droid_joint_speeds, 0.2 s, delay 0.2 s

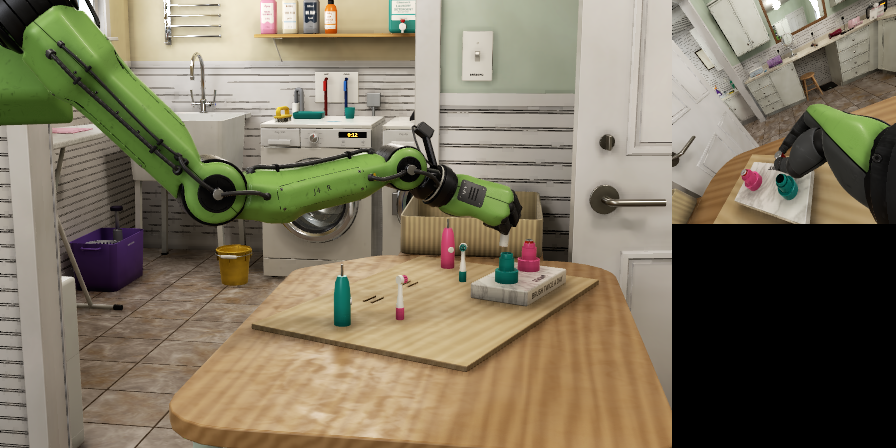R joints 37 2 63 -37 72, 779 -157 1007, 64 54 -55, 63 -77 -3, 1, tips 15 36 124, 16 60 126, 7 44 65, -10 42 58. Torso joints 796. Base. Camera 21 -1477 1292, 33 92 -19, 94 -34 -1

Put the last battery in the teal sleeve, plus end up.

[0.10, -0.09, -0.33, 0.47, 0.00, 1.00, 0.000, 0.000, 0.000, 0.000, 0.000, 0.000, 0.000, 0.000, 0.000, 0.000, 0.000, 0.000, 0.000, 0.000, 0.000, 0.00]
